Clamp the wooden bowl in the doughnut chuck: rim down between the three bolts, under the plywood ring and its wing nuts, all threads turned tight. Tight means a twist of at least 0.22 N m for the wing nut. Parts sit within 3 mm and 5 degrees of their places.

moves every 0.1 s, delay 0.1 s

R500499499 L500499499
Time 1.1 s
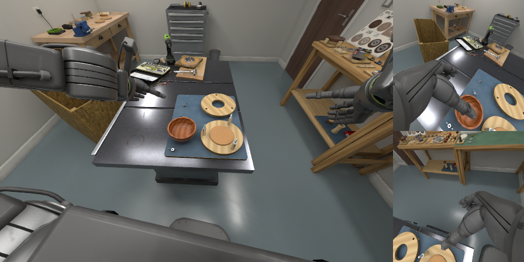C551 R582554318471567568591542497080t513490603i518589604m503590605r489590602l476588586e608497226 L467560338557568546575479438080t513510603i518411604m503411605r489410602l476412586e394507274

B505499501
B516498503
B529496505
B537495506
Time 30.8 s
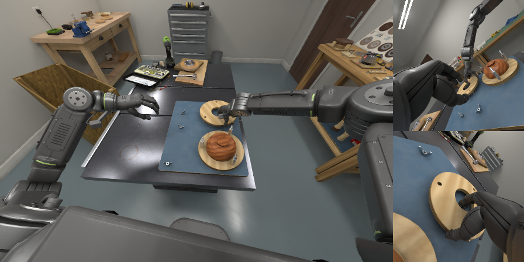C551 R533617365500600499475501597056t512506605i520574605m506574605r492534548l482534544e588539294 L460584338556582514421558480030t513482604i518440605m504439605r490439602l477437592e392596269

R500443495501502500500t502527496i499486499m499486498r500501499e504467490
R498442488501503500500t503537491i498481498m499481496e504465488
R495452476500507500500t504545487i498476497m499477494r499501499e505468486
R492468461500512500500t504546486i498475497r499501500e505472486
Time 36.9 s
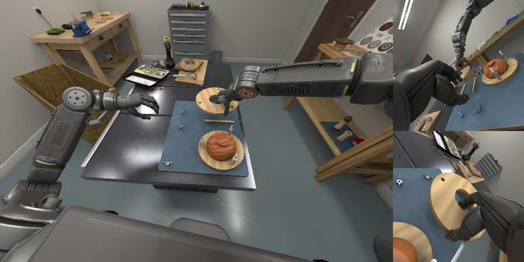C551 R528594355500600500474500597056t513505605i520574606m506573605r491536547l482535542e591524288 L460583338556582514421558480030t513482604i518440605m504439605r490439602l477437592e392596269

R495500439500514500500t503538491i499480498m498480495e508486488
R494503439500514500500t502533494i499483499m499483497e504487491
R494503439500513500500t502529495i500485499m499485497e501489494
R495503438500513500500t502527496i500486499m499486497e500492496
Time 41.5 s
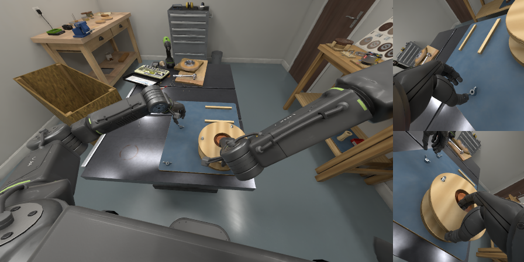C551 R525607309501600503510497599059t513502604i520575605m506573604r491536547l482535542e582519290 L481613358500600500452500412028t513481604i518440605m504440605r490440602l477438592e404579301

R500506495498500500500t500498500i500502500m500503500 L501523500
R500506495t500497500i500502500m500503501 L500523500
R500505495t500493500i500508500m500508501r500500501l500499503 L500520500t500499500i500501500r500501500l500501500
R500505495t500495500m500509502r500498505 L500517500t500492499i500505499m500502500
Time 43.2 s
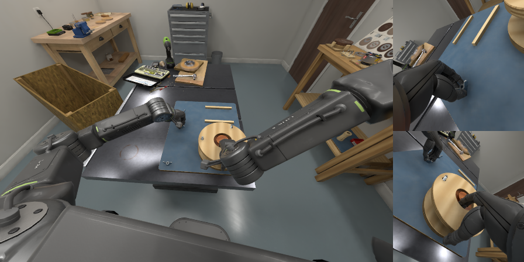C551 R525607308501600504510496599073t513496604i520583605m505582605r491534556l482533550e582519291 L481623359501600501453501412010t513471605i518446607m503451606r490450602l477450592e405583300

Ri500496501 Lt502481492r500507500l500506500
Lt502483493i500517494
Rm500507501 Lt501485494i500516494m501505498
Lt501488495i500515495
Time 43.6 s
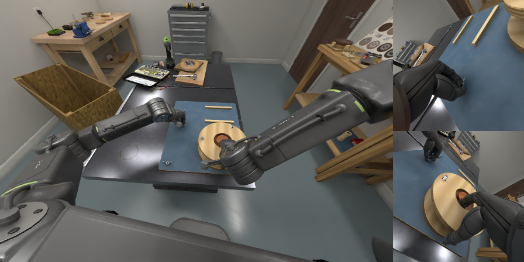C551 R525607308501600504510496599073t513496604i520583605m505582605r491534556l482533550e582519291 L481623359501600501453501412005t513468604i518447607m503453605r490457602l477455592e405583300

Ri500495501 Lt501489496i499514496m501504498
L500503498t501490496i499513496
Rm500508501 Lt501490497
Lt501491497i499512496m500503499
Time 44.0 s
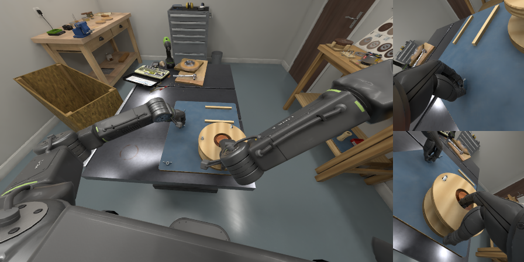C551 R525607308501600504510496599073t513496604i520583605m505582605r491534556l482533550e582519291 L481623359501600501453501412006t513469604i518447607m504453605r490458602l477456592e405583300

L500501498t500492497
R501502499i500495501 L500492498i499511496m500502499
R501497499 L500480499t500493498
R501486499 L501465499t501490497
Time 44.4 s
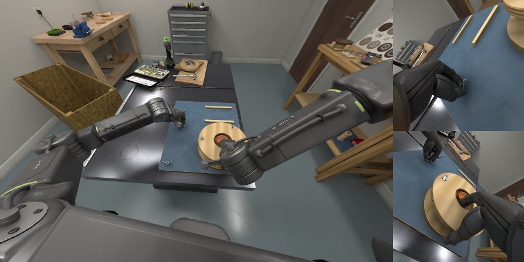C551 R525607308501600504510496599074t513496604i520583605m505583606r491534556l482533550e582519291 L481622359500600500453500412007t512470604i517448606m504453605r490458602l477456592e405582300

R502474501499499501500 L502455498t502486495i500511497m500503499e499481509
R508465511502495502500i500496501 L505450494500499500500t503485495e499472512
R515464524505490502500t500499500i500501500m500501499 L509447490e501466515
R527472540507486504500i500504499m500496499 L516450484500497500500t502487495e505460518
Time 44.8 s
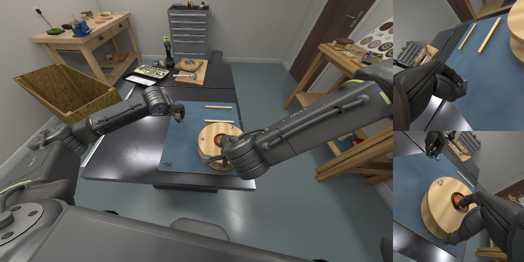C551 R526599309500600504507496600074t513496604i520578606m505589606r491534556l482533550e589513283 L482608357500600500454500411006t513470604i518448607m504453605r490458602l477456592e405574303

R538482549509483505500t500498500i500505499e563521462 L524456478500496500500t502489496e509458519
R553488541511481506500e580547449 L533470470500494500500t501491497i499510497m500502499e515460521
R567491526512479506500t500498500i500503500e587566431 L539482464500494500500t501492498e523463523
R576492507513478506500i500502500e582574409 L543492460500493500500i499509497e530462524
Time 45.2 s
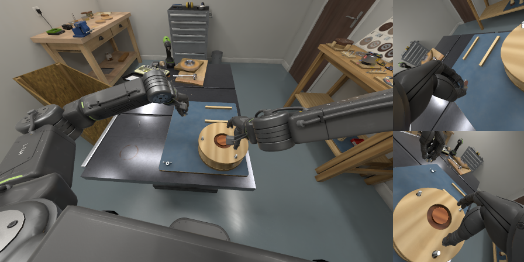C551 R538592324493599512488487598077t512494604i520584605m505585605r491534556l482533550e613524267 L490594350501600501458501409006t513470604i518449607m504453605r490458602l477456592e409561309

R579492493513478505500t500498500i500502500m500502500e564568396 L543495458500493500500m500501499e536455524
R572492484514478505500e540558401 L539497461499493500500t502492498i500507498e540452520
R562492479513479505500i500501500e522545411 L534498466499493500500t502493498e540452516
R553491478513479506500t500499500i500502500m500502500e510539424 L530499470499494500500i500506498e542457512
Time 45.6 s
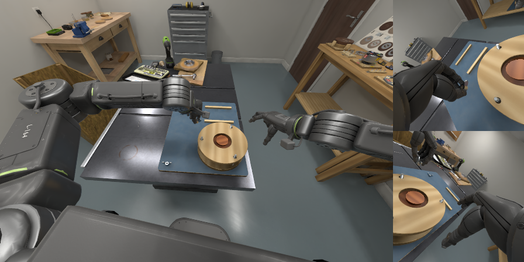C551 R561590323482596522465473589080t512492604i520586605m505587606r491534556l482533550e629544235 L503593337500600501465501406007t513471605i518449606m504453605r490458602l477456592e420546316

R547491479513479506500m500501500e502532439 L529500471500494500500e544459509
R543491479514478506500 L530499471500494500500m499500500e547461506
R541491481514477506500t500499500m500501500 L533499468500494500500t501492498i499507498e553461503
R541490484514476507500i500502499 L537499464500494500500t501491497m500501500e561460498
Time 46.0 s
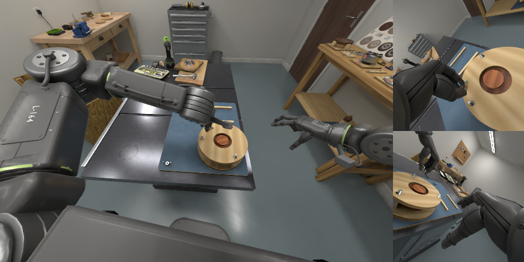C551 R578587316469590530448458574080t512491604i520586605m505588606r491534556l482533550e629554216 L514593328500600500472500404007t513471605i518449606m503453605r490458602l477456592e436533319

R539489489513477507500t500498500i500503499m500502500 L539499461500493500500e567459492
R535490494512480506500 L540499461500493500500t502492498e569461485
R525492498509486504500 L537500464500493500500t501493498e565466481
R514495499505492502500 L532502468500494500500e557473479
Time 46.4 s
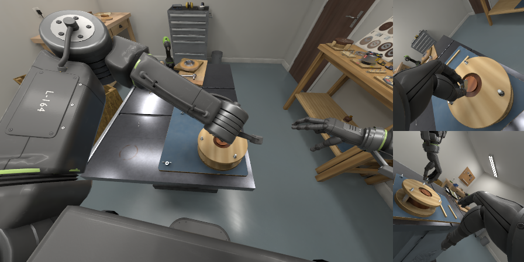C551 R590584313455583533436444553080t512489603i520588605m505590606r491534556l482533550e629555215 L527592316500600500480500402007t513470605i518448607m503453605r490458602l477456592e458520315

R504497499 L524506475e546480480
L514512484500497499500t501494498
L507512491
R498499500
